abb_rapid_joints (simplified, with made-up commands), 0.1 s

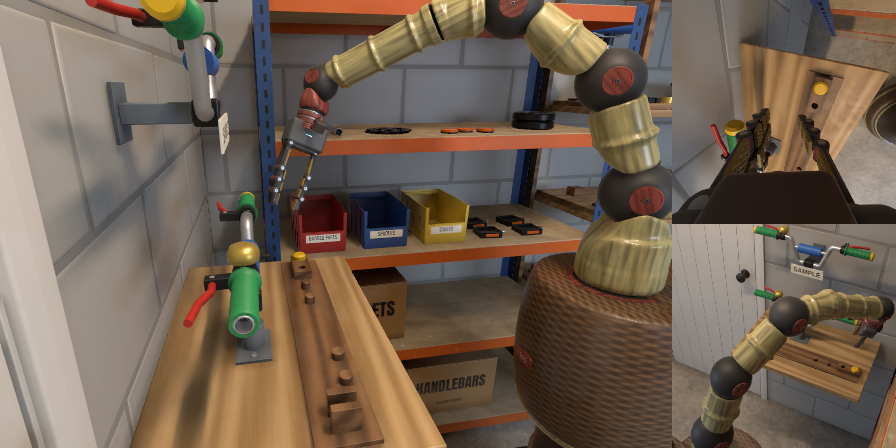R joints 21 22 22 71 28 58 32, 733 -152 189, 30 31 -90, -86 -33 -40, 44. Torso joints 154. Base. Camera 639 767 435, -2 -95 -32, -100 2 0
MoveAbsJ [21.0,21.6,22.3,70.7,27.9,58.0,32.3], v10, fine, tool0;
g_MoveTo 44.4;
Set_torso [154.3];
Set_base [0.0,0.0,0.0];

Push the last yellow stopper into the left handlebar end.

MoveAbsJ [16.5,27.9,20.1,67.2,6.8,62.1,47.4], v400, fine, tool0;
